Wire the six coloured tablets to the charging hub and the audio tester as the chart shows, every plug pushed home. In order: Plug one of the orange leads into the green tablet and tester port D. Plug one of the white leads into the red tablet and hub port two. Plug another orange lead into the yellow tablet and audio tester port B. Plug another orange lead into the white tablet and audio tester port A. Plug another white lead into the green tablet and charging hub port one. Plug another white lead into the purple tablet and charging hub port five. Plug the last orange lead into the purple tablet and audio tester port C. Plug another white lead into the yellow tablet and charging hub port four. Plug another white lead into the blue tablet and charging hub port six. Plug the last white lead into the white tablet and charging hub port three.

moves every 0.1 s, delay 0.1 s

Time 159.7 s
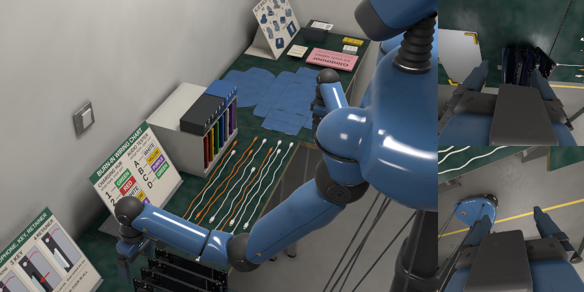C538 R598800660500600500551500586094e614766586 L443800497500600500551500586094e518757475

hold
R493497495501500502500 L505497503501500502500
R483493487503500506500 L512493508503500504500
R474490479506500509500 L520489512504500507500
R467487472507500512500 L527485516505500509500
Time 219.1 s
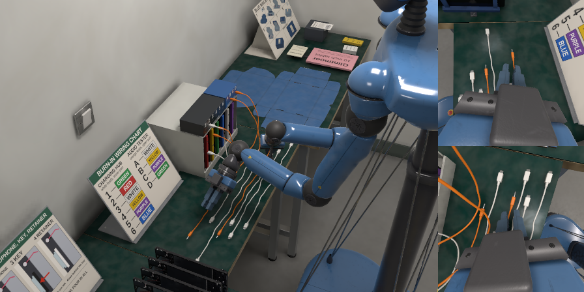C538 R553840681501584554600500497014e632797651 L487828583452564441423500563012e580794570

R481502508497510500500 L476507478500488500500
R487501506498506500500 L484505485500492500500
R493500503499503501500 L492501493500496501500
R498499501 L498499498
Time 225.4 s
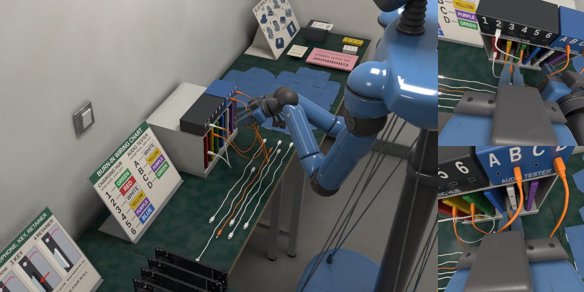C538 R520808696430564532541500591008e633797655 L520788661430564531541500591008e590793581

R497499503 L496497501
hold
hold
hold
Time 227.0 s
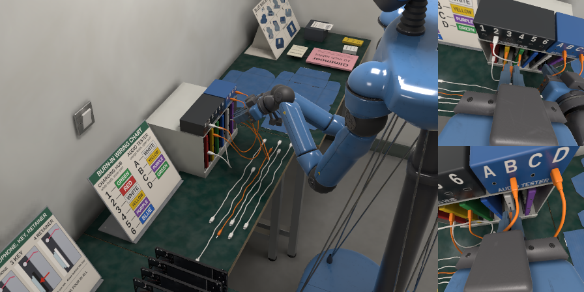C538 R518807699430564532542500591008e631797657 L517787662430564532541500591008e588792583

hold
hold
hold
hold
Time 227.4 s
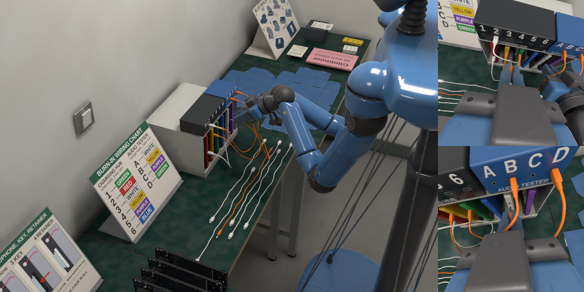C538 R518807699430564532542500591008e631797657 L517787662430564532541500591008e588792583

hold
hold
hold
R496499502
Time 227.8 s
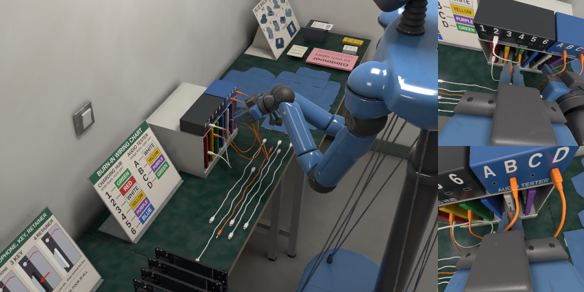C538 R518807699430564532542500591008e631797657 L517787662430564532541500591008e588792583

R492499504
R491499504
R493499503
R496499502
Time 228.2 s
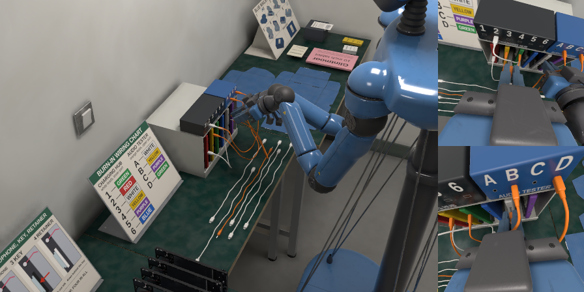C538 R515807700430564532542500591008e628796657 L517787662430564532541500591008e588792583

R498499501500500500500
hold
hold
hold
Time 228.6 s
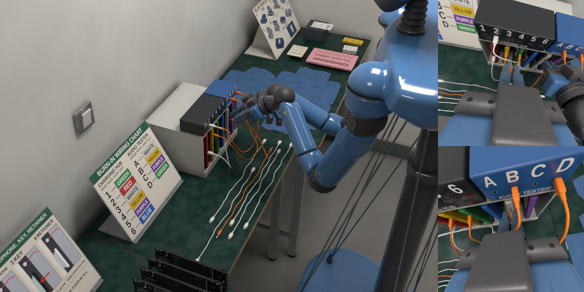C538 R515807700431565532542500591008e627796658 L517787662430564532541500591008e588792583

hold
hold
R496499502501500502500
R493499503501500503500
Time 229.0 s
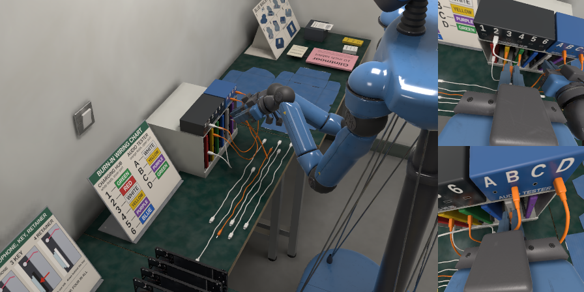C538 R515807700430565532542500591008e627796658 L517786662430564532541500591008e588792583

R492499504502500504500
R492498504502500504500
R491498504502500504500
R489498505502500505500
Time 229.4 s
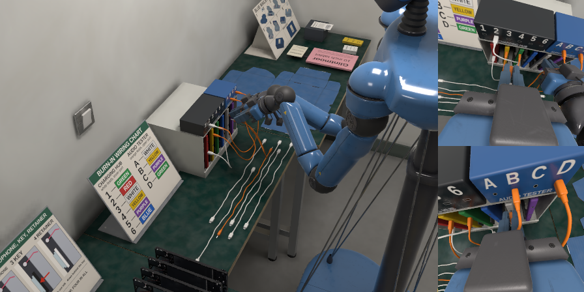C538 R514808701428562533542500591008e628796658 L518786662430564532541500591008e588792583

hold
hold
hold
hold
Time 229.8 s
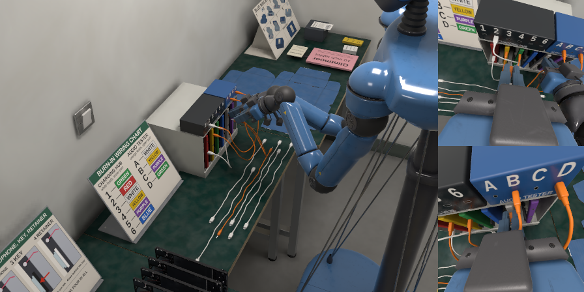C538 R513807701427560533541500591008e628796658 L518786662430564532541500591008e588792583

hold
R496498502
R499498501501500501510
R500498500500500501509
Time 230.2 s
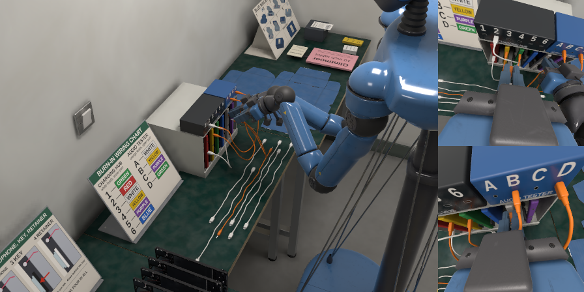C538 R513807701427560533541500591008e628796658 L517787662430564532541500591008e588792583

hold
hold
R499498500501500501500
R500500500
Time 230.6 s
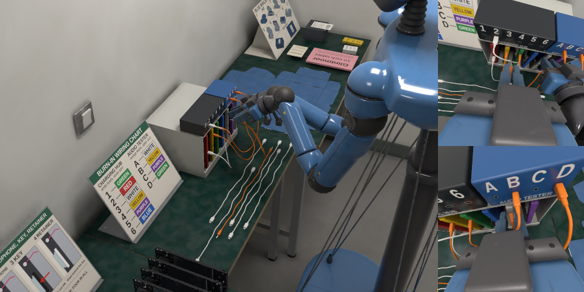C538 R513807701427559533541501591017e628796658 L517787662430564532541500591008e588792583

hold
hold
hold
hold
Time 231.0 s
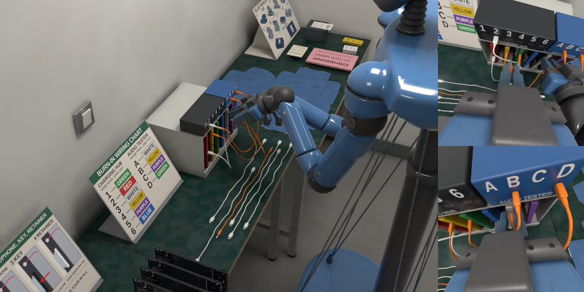C538 R513807701427559533541500591017e628796658 L517787662430564532541500591008e588792583

R510495495499500497500
R521491490498500495500
R532492485498500496500
R540496481
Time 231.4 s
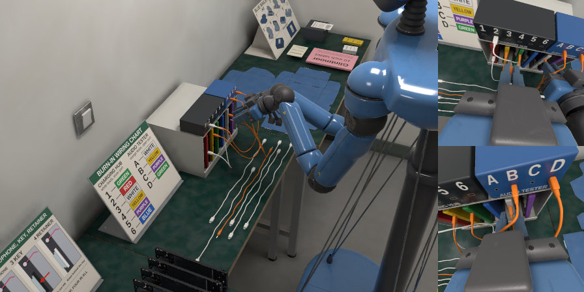C538 R519805698429563532541500591017e630797657 L517787662430564532541500591008e588792583

R544499480499500499500
R546500482
R547503491500502500500
R545506504500505500500 L501500502
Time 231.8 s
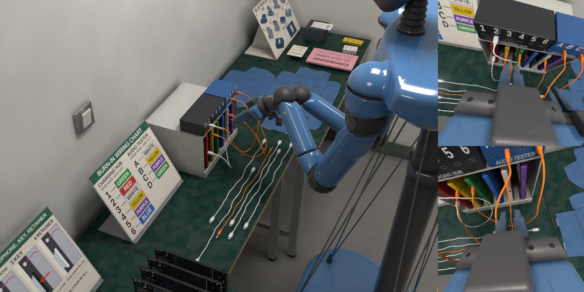C538 R539804691430564532542501591017e647799651 L517787662430564532541500591008e588792583

R539509520500507500500 L505500513
R532512532500508500500 L511500525
R527513538500509500500 L516500537
R524512538500509499500 L519501545
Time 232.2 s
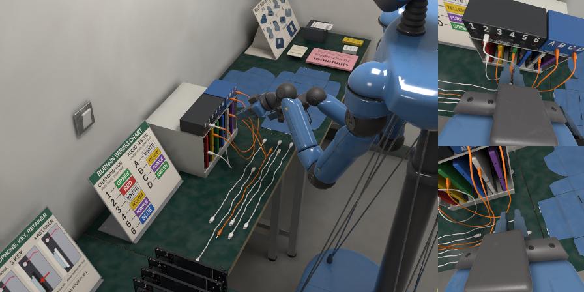C538 R555809701434564539551501586017e661797645 L521787670430564532541500591008e588791587

R519509531500507499500 L518501547
R513506521501505500500 L514501545
R507503510501503500500 L497505535
L480508523
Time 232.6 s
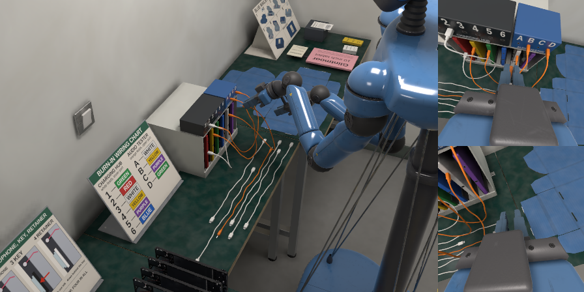C538 R563812713438564545559500581017e661797641 L527788690430564531541500591008e589784600

L476506513
L480502508
L487500504
L495499501
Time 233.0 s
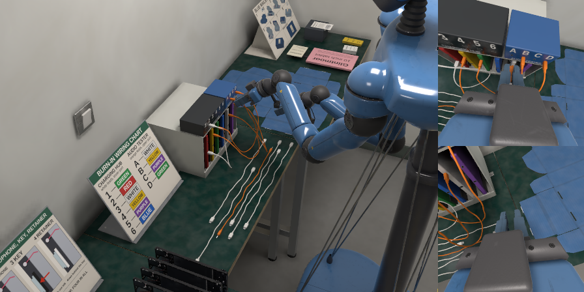C538 R563813713438564546560500580017e661797641 L518790696430564532541500591008e585779606

L499499500
hold
hold
hold
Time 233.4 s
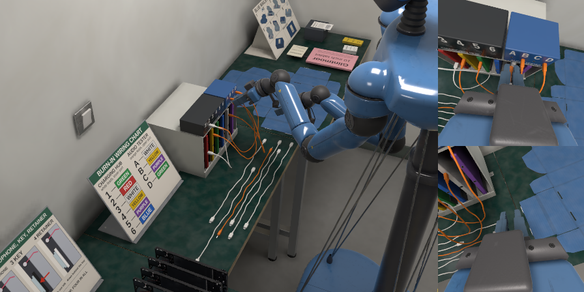C538 R563812713438564546560500580017e661797641 L517790696430564532541500591008e584778607

hold
hold
hold
hold
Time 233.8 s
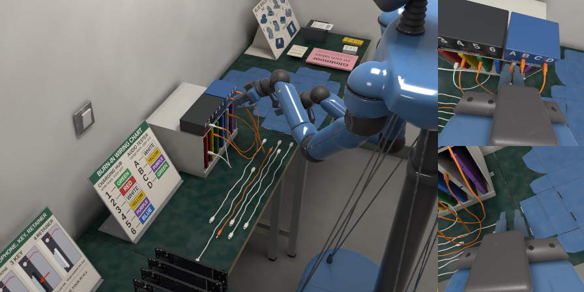C538 R563813713438564546560500580017e661797641 L517790696430564532541500591008e584778607

hold
hold
hold
hold
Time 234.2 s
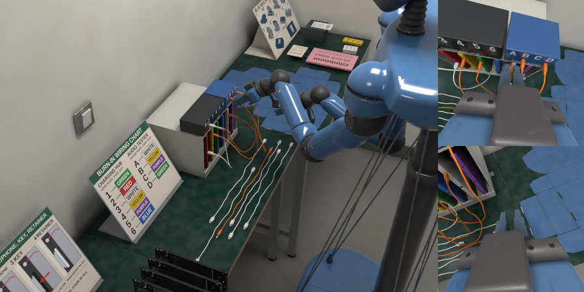C538 R563813713438564546560500580017e661797641 L517790696430564532541500591008e584778607

hold
hold
hold
hold
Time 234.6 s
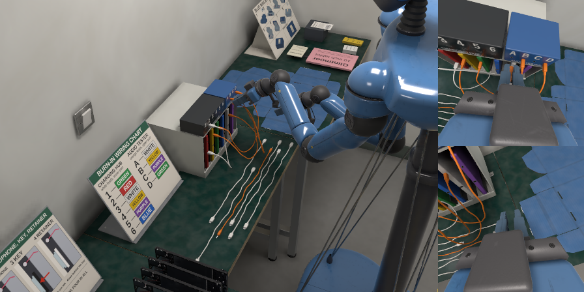C538 R563813713438564546560500580017e661797641 L517790696430564532541500591008e584778607

hold
hold
hold
L496500501
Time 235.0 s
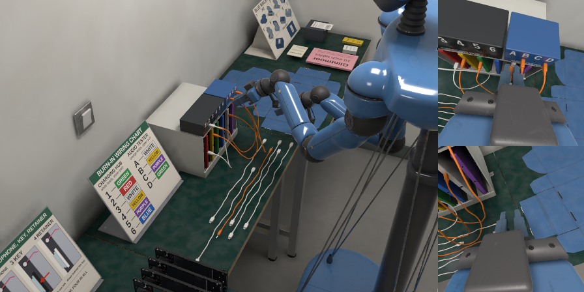C538 R563813713438564546560500580017e661797641 L517790696430564532541500591008e584778607

L492500502
L492500503
L493500503
hold
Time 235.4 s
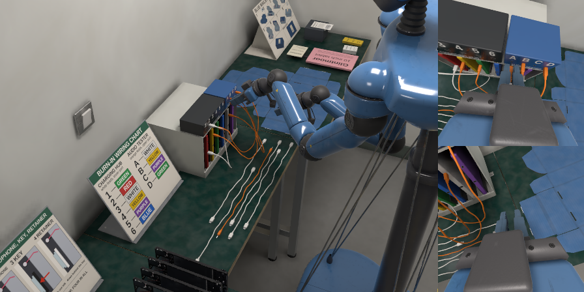C538 R563812713438564546560500580017e661797641 L514790697430564532541500591008e582777608

hold
hold
hold
L495500502501500502500
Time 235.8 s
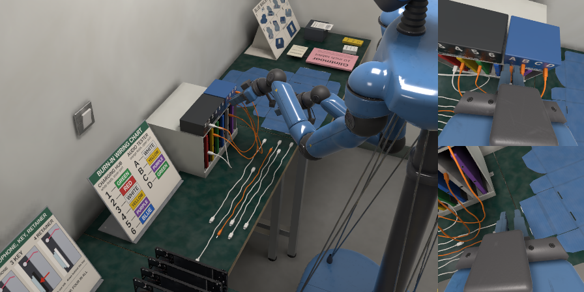C538 R563812713438564546560500580017e661797641 L514790697431565532541500591008e582777608

L493500503501500503500
L493499503501500503500
L492499503502500504500
L490499504502500505500
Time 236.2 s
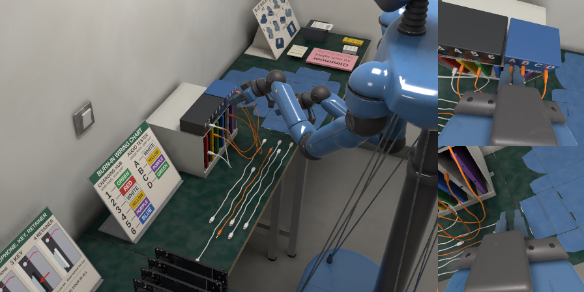C538 R563812713438564546560500580017e661797641 L513790698429562532541500591008e582777608

L489498505502500505500
L489498505
hold
hold
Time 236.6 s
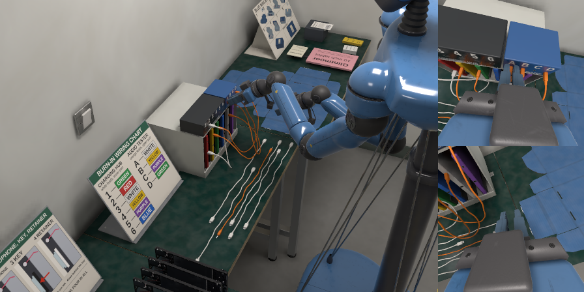C538 R563812713438564546560500580017e661797641 L512790698427560533541501591008e582777608

L492499503
hold
L494499502
L498499500501500501510
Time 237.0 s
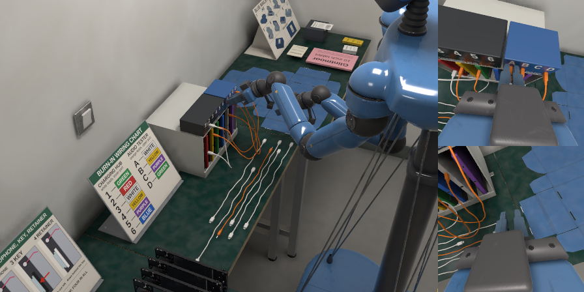C538 R563812713438564546560500580017e661797641 L512790698427560533541501591008e582777608

L499499500501500501509
hold
L499499500
hold
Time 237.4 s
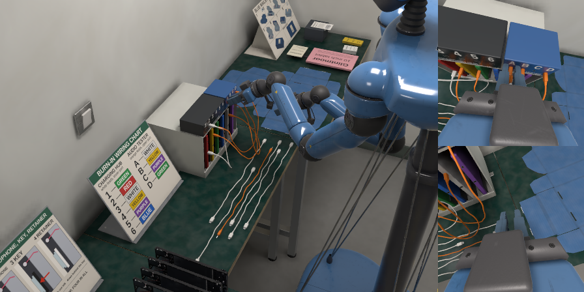C538 R563812713438564546560500580017e661797641 L511790698427559533541500591017e582777607

hold
R500502499499503499500 L511495495499500497500
R500505498499506499500 L523490489498500495500
R501507497499509499500 L535492483498500496500
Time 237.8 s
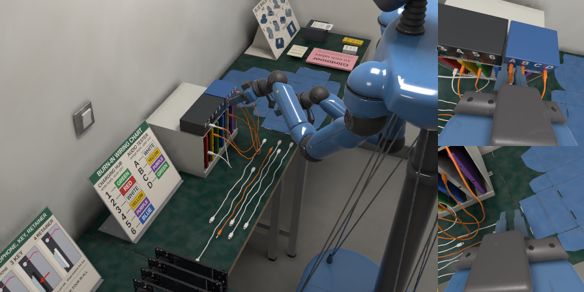C538 R563813713440565547562500578017e661797642 L515788697428562533541500591017e583778607

R502509496498511498500 L541498477499499498500
R502510495498512498500 L536504468499496499500
R501511495498513498500 L525508460499492499500
R500511496497513497500 L508513455500488500500
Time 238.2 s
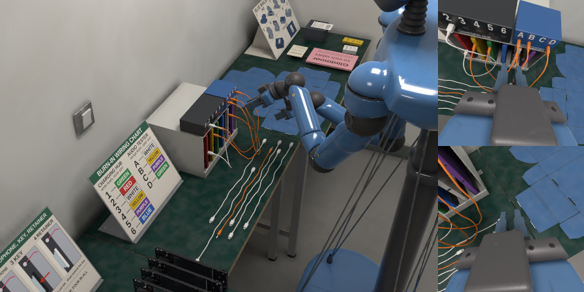C538 R564818711451568555575500566017e662797644 L531788685429564529538500593017e590784600

R500511496497513497500 L494516452500486500500
R501511495497513498500 L487517451499485500500
R502511495497512498500 L486516452499485500500
R502511496497512498500 L486516452500485500500
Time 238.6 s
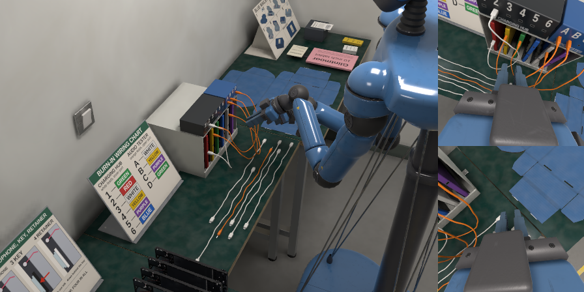C538 R564823709465572560587500550017e658798647 L528795664425564514518500598017e593791588

R502511496497513499500 L486516451500485500500
R502511496496513499500 L487516452500485500500
R502511495496512499500 L487516453500484500500
R501511495497512499500 L486516453499485500500
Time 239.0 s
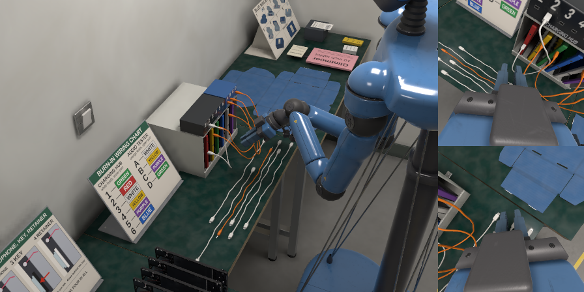C538 R565828707479576562595501532017e653798649 L522802643424564497495499600017e594795577

R501511495497513499500 L486516453499485500500
R501511495496513499500 L486516453500484500500
R502511495496512499500 L486517455500483500500
R502510496497512499500 L485517459500483500500
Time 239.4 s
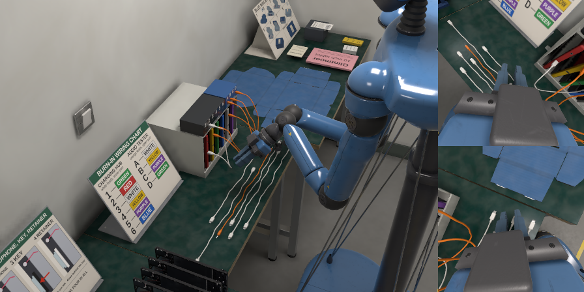C538 R565833705492579561599500513017e648799651 L516810622427565478471500596017e595797568

R501510496497513500500 L483517464500482500500
R500510497496513500500 L483517469499481500500
R499510497496512500500 L484517474499481500500
R498508498497512500500 L484516477500482500500
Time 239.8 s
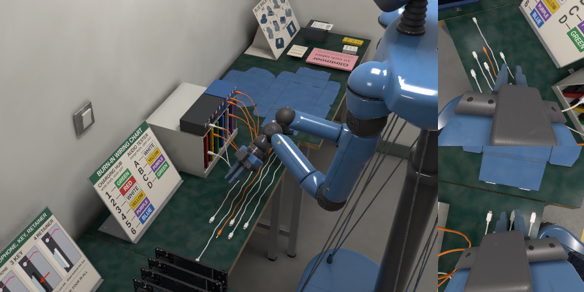C538 R566838703504582557600500493017e642798652 L509818606436564458446500584017e593797567

R496507499497513500500 L484515479500482500500
R495506500496513501500 L483515481500482500500
R493505502497512501500 L483516483500482500500
R492504503497512501500 L484515484500482500500
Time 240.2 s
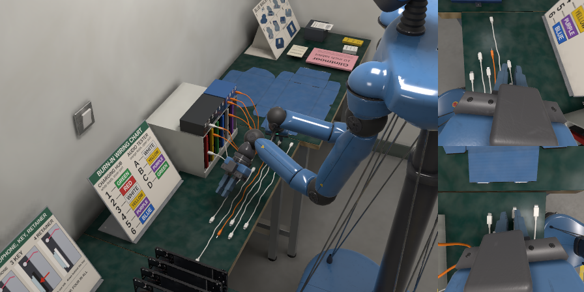C538 R564841703514585551596500474017e634797654 L501825597450564442424500565017e586795572

R492503503497511501500 L485514485500483500500
R493502503498508501500 L489511489500487500500
R496501502499505500500 L493507493500491500500
R498499501 L496503496501495500500
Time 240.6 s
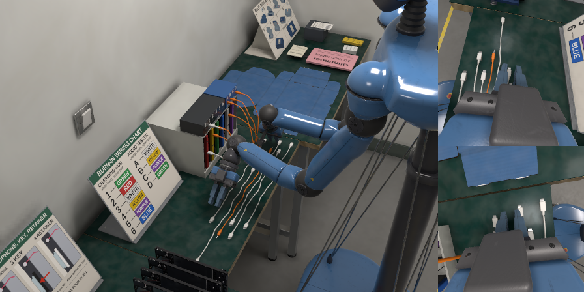C538 R560842704520587546592500460017e626796657 L495831591465564432411500546017e576791577

R499499500500501500500 L499501498501498500500
hold
R500500500
hold
hold
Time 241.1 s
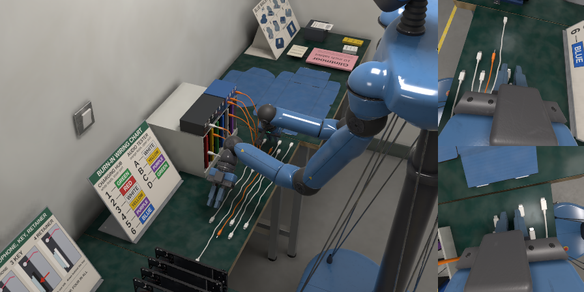C538 R560842705521587545591500458017e625795657 L495831590467565431410500543017e574790578

hold
R497499501503500499500 L500504500
R492499501507500497500 L499508499
R489499501510500496500 L499512499500501500500
R488498501511501495500 L499515498
